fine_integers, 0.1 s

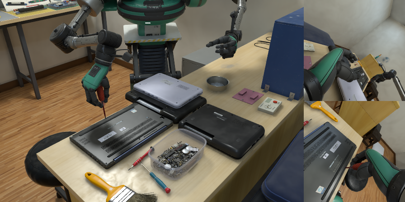R 529 -237 89, -15 11 -98, 63 -76 -18, 10, tips 15 32 124, 24 58 125, 6 56 125, -10 43 56, -22 42 51. L 363 211 207, 37 -93 -2, -93 -36 -3, 42, tips 15 -18 124, 23 -75 126, 6 -75 125, -10 -40 66, -21 -39 60. Base. Camera 1373 -137 584, -85 8 -51, 11 99 -2
52860,-23654,8873,-28064,-10208,1507,950,1531,3244,12412,2366,5825,12539,569,5564,12471,-984,4349,5584,-2158,4229,5051,36284,21133,20689,14871,-10494,14893,4179,1451,-1808,12449,2323,-7485,12555,588,-7489,12541,-1017,-4043,6611,-2140,-3876,5964,0,0,0

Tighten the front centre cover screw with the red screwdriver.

52870,-23623,9354,-27496,-11801,1712,57,1710,4810,11917,2179,4902,12214,569,5183,12305,-994,4358,5571,-2118,4236,5049,36320,21126,20671,14873,-10494,14887,4202,1455,-1816,12451,2321,-7490,12553,586,-7495,12537,-1022,-4052,6563,-2108,-3878,5962,1,-3,-1
